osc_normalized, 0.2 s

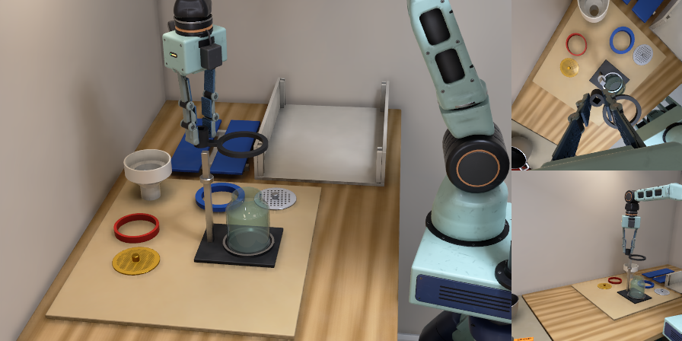R 496 130 275, 0 1 -100, -42 -91 -1, 27. Camera -86 1321 913, 33 -81 -48, -93 -36 -3

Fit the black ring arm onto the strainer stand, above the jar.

[0.069, -0.154, -0.010, 0.000, 0.001, -0.029, 0.73]
